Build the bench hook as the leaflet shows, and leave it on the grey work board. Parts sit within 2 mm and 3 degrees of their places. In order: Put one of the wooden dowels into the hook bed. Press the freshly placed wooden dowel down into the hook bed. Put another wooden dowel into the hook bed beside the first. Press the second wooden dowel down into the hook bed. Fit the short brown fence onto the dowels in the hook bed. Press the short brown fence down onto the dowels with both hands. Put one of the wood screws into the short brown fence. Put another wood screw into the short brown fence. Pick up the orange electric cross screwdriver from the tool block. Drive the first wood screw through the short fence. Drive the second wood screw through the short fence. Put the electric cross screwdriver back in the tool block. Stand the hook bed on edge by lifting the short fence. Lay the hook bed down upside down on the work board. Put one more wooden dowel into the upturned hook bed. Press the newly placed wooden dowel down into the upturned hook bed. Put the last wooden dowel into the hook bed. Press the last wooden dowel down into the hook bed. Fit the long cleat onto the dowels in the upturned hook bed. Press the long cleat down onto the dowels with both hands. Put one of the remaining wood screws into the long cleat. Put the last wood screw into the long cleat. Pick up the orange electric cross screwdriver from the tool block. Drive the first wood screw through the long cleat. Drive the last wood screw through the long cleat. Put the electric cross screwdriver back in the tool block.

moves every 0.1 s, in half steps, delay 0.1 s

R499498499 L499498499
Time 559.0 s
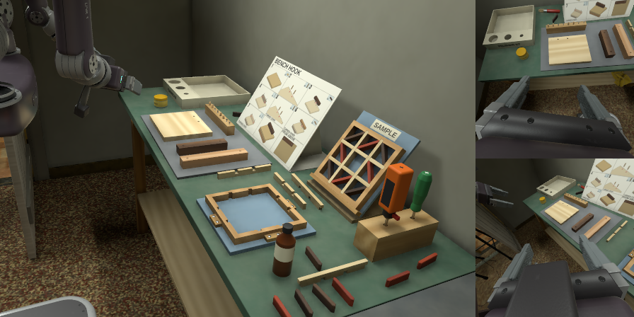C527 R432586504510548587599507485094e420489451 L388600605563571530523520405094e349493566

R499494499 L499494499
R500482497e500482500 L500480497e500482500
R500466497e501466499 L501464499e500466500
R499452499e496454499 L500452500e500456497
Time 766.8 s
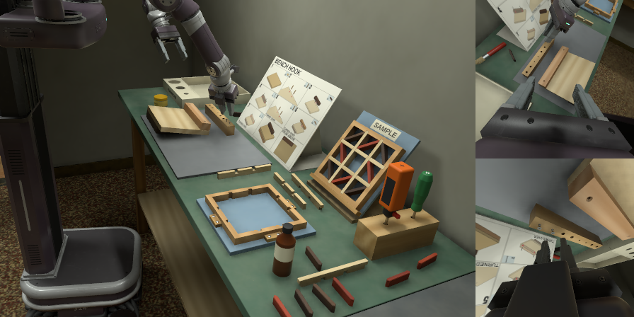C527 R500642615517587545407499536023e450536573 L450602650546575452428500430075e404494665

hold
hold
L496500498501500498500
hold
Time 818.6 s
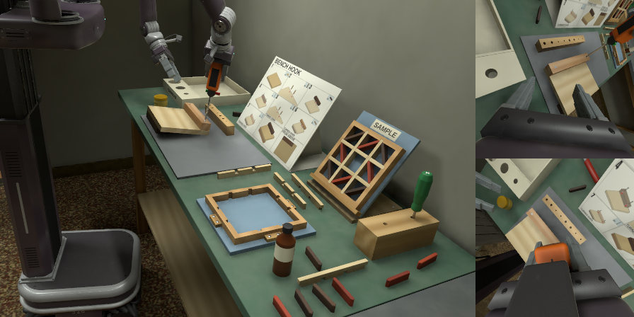C527 R488608612490590543598517488046e451503570 L448625660552572454484455412075e408515677

hold
hold
hold
hold
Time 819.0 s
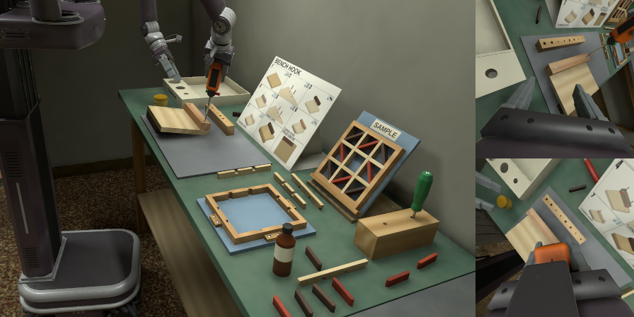C527 R488608612490590543598517488046e451503570 L448625660552572454484455412075e408515677

R496512496
hold
hold
R495512497
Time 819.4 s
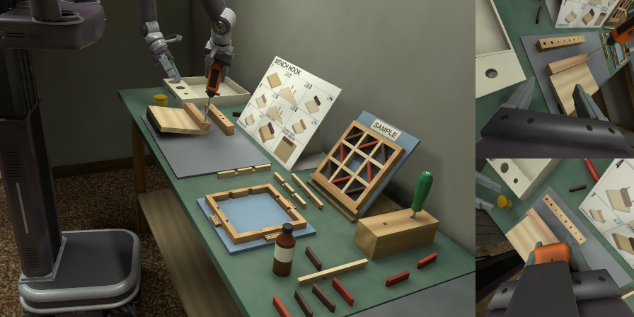C527 R488608611489589544598518488046e451504569 L448625660552572454484455412075e408515677

hold
R495512497
hold
hold
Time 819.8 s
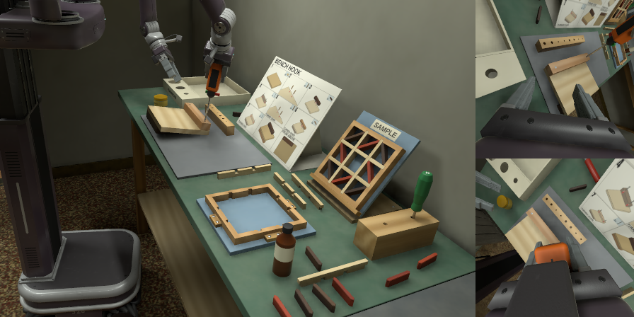C527 R487608612489589543598517488046e451504570 L448625660552572454484455412075e408515677

hold
R496512496
hold
hold
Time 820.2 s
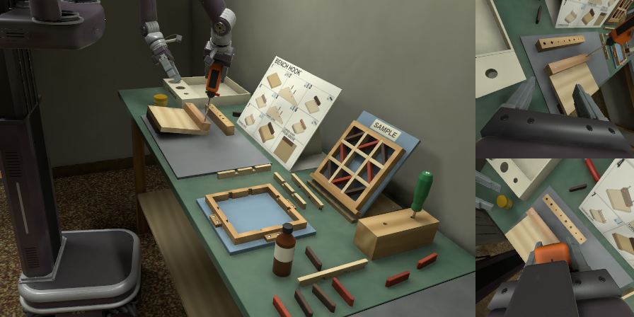C527 R487609611489589544598518488046e451504569 L448625660552572454484455412075e408515677

R495512497
hold
hold
R496512496
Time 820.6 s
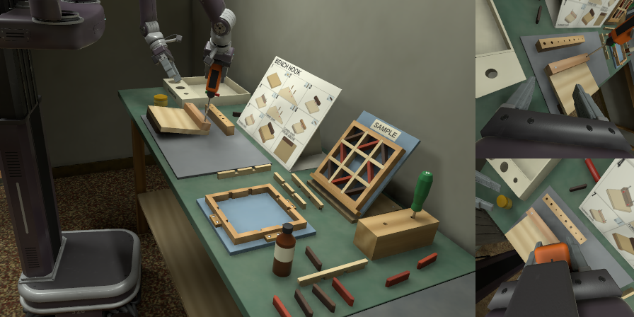C527 R487609611489589544598517488046e451504569 L448625660552572454484455412075e408515677

hold
R495514497
hold
hold
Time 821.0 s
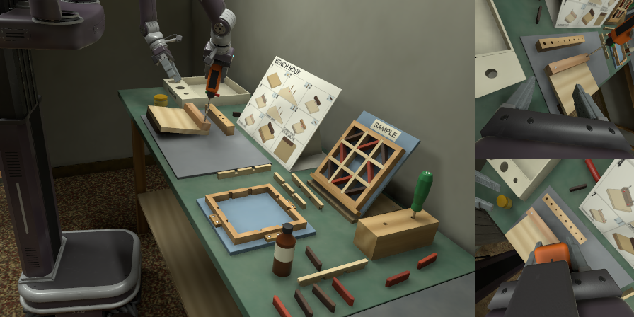C527 R487609611489589544598518488046e451504569 L448624660552572454484455412075e408515677

hold
R496514496
hold
hold
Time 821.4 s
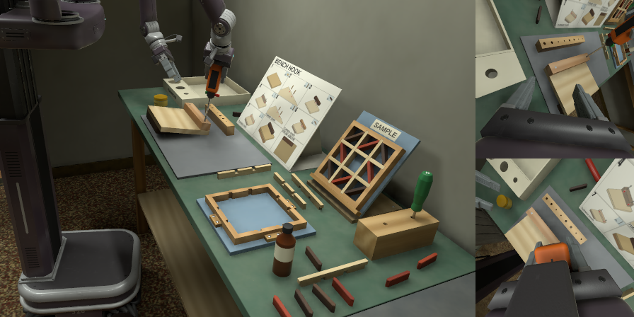C527 R487609611489589544598518488046e451504569 L448624660552572454484455412075e408515677

R495514497
hold
R495514497
hold
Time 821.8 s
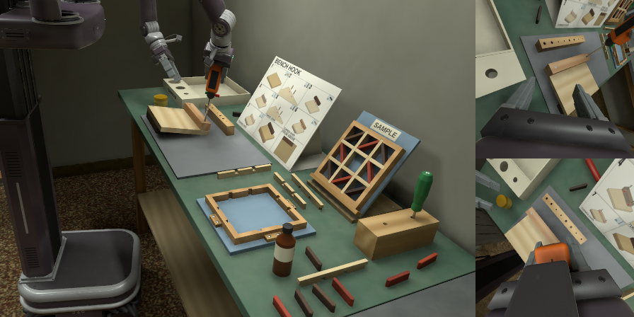C527 R487609611489589544598518488046e451505569 L448624660552572454484455412075e408515677

R496514496
R496516496
hold
hold
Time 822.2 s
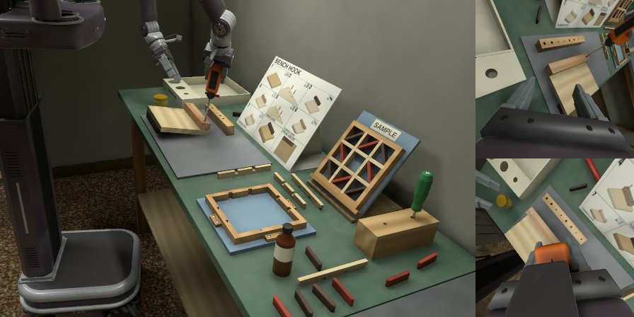C527 R487610611489589544598518489046e452505569 L448624660552572454484455412075e408515677

R495516497
hold
hold
hold
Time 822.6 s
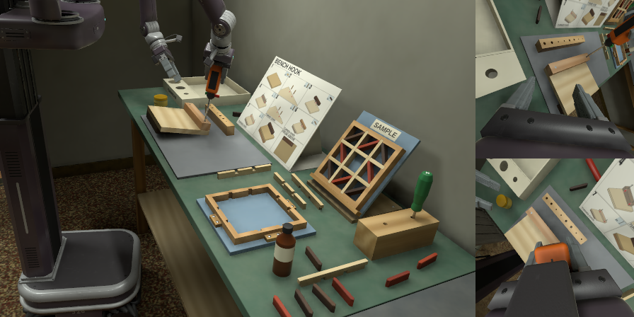C527 R487610611489589544598518488046e452505569 L448625660552572454484455412075e408515677

R495516497
hold
R495516497
hold
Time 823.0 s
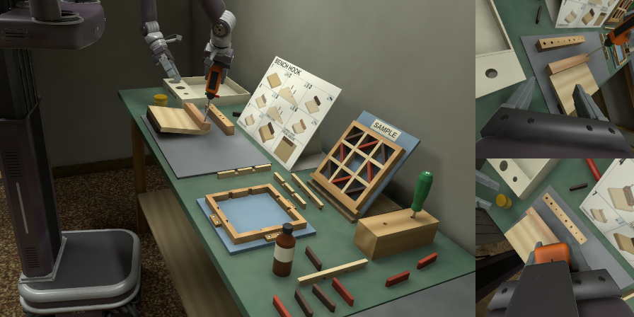C527 R487610611489589543598518489046e452505570 L448624660552572454484455412075e408515677

R496516496
hold
R495516497
hold
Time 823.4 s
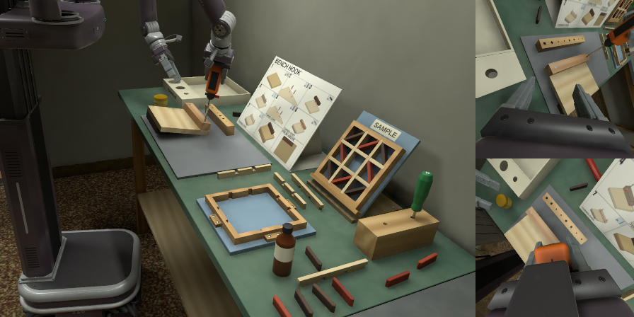C527 R487610611489589544598518489046e452505569 L448624660552572454484455412075e408515677

hold
hold
hold
hold
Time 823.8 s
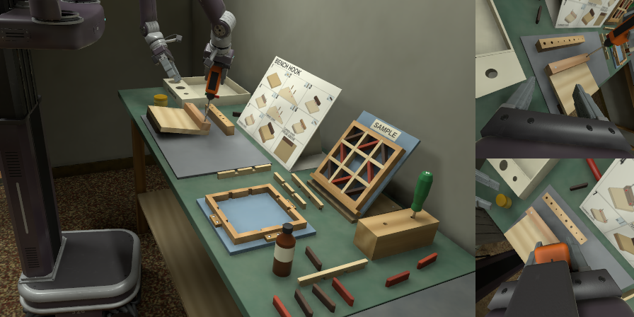C527 R487610611489589543598518489046e452505570 L448624660552572454484455412075e408515677

hold
R497504496
R498494499
R499472502
R495452506497500496500
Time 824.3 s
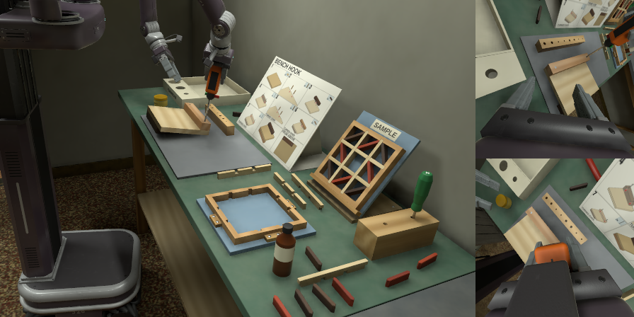C527 R487610611489589543598518488046e451505570 L448625660552572454484455412075e408515677

R478446518495498491500
R459450529493498488500
R444454537489498486500
R440460540489496486500
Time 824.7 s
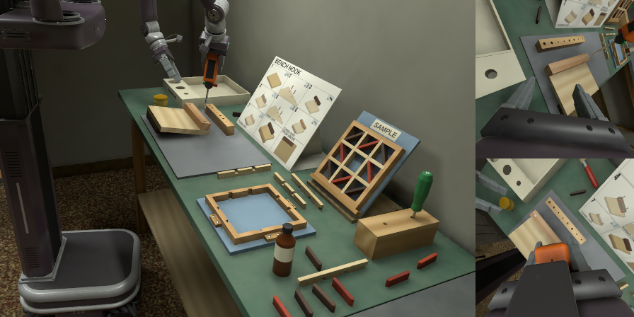C527 R483600616495592540599511488046e445494573 L448624660552572454484455412075e408515677

R451470532492498489500
R468480520495498493500
R486490506
R496494498
